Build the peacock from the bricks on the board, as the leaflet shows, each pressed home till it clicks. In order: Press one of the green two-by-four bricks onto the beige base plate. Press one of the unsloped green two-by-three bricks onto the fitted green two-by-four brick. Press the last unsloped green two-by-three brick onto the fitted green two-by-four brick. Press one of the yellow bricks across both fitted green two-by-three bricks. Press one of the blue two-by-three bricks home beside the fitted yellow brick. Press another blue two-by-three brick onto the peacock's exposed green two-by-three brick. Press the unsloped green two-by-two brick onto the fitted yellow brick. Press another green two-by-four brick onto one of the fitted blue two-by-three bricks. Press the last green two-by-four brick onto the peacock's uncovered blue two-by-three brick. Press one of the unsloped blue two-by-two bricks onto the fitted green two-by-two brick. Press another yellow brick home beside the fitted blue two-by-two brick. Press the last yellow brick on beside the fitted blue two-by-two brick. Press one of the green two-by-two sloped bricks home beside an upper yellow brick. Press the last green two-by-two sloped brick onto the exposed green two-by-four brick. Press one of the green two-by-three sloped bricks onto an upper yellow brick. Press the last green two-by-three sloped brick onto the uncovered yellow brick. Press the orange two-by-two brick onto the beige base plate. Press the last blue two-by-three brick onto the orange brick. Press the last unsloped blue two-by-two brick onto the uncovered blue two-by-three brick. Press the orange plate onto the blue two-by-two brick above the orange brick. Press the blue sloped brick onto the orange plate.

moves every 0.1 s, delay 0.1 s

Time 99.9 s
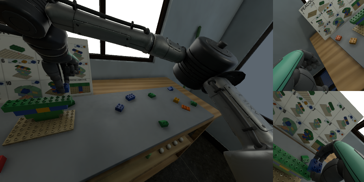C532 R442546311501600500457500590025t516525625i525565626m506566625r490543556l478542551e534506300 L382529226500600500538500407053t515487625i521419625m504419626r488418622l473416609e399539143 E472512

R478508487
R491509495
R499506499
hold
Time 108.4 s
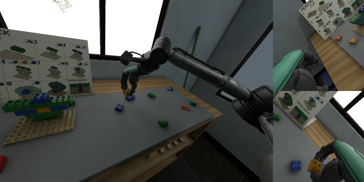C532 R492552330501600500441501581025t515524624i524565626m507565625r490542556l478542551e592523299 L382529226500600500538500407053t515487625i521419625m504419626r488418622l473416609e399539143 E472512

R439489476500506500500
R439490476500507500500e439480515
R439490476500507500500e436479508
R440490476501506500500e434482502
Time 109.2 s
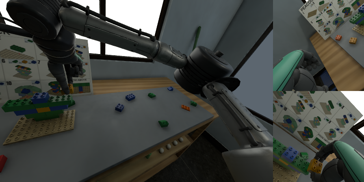C532 R447546312502600499456501590025t515524624i524565626m507565625r490542556l478542551e541511303 L382529226500600500538500407053t515487625i521419625m504419626r488418622l473416609e399539143 E472512

R487508493501501501500
R496505498
hold
hold
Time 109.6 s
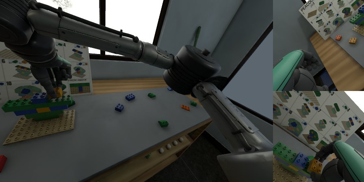C532 R443549311501600500457500590025t515524624i524565626m507565625r490542556l478542551e537512303 L382529226500600500538500407053t515487625i521419625m504419626r488418622l473416609e399539143 E472512

hold
R498502499499502501500
R496504499499504502500
R496505499499503502500
R497505499
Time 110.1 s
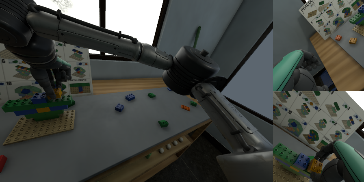C532 R442550310499600499460501592025t515524624i524565626m507565625r490542556l478542551e536513303 L382529226500600500538500407053t515487625i521419625m504419626r488418622l473416609e399539143 E472512

R498504499
R500503499
R500503500
R500503500
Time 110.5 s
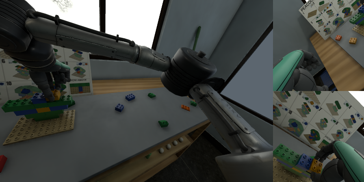C532 R441552310499600499460501592025t515524624i524565626m507565625r490542556l478542551e536513303 L382529226500600500538500407053t515487625i521419625m504419626r488418622l473416609e399539144 E472512

R500504500
R500506500500500499500
R500508500
R500510500
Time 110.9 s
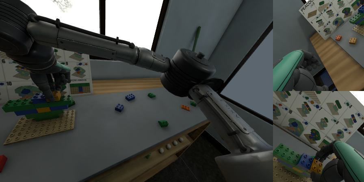C532 R441553311499600499460500592025t515524624i523564626m507565625r490542556l478542551e535514303 L382529226500600500538500407053t515487625i521419625m504419626r488418622l473416609e398539144 E472512

hold
Rt504526492m499490496r500501500
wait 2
R500504500t502513497i499493498m500495499
R500502500500500500500t500499500i500499500m501500500r500499500
R500501500i500501500m500501500
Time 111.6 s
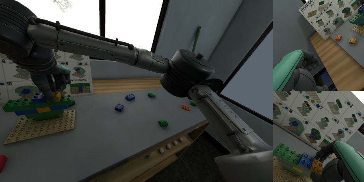C532 R441553311499600499460501592026t515523624i523565626m506565625r490543556l478542551e535514303 L382529226500600500538500407053t515487625i521419625m504419626r488418622l473416609e399539144 E472512

R500498500t500499500i500502500m500502500
R501491499t500499500i500502500m500502500e501493498
R500483498500499500500t500498500i500503500m500503500e500488496
R493478492500496500500t500493500i500510500m500508500r500499503l500499503e495491495
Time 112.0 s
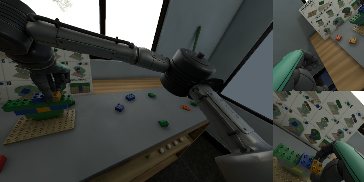C532 R441550310499600499460501591031t515521624i524567626m507568625r490542556l478542551e535512302 L382529226500600500538500407053t515487625i521419625m504419626r488418622l473416609e399539143 E472512

R484479484500491500500t500489500i500514499m500513500r500499504e486493493
R471493472500486500500t500493500r500497505l501498506e478498491
R461505463501481500500r500499506e470504489
R456512457501478500500i500502500l500500503e468507487
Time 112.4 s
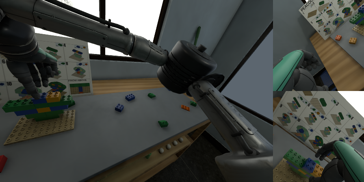C532 R432546301500600499446501584052t514512624i524580625m507580625r490540561l478540555e526511298 L382529226500600500538500407053t515487625i521419625m504419626r488418622l473416609e399539143 E472512

R456515456500478500500r500501503l500500502e467510485
R458517459500480500500r500500502l500500502e467511483
R463519463500482501500e472512484
R474526474500487501500e483515491
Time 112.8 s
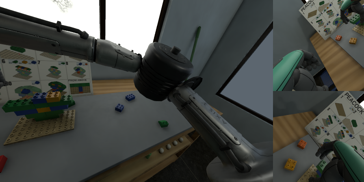C532 R412554282501600500420501561054t514512624i524581625m507581625r490540565l478539559e512515291 L382529226500600500538500407053t515487625i521419625m504419626r488418622l473416609e399539144 E472512

R486529486501492501500r500500501e491514497
R494526495
R499517498
R500508500
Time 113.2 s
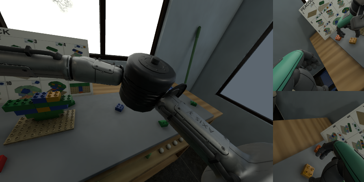C532 R408563278501600500416500555054t514512624i524581625m507581625r490540566l479539559e510520290 L382529226500600500538500407053t515487625i521419625m504419626r488418622l473416609e399539143 E472512

hold
Rl500500501
R501500500
hold
R501501500
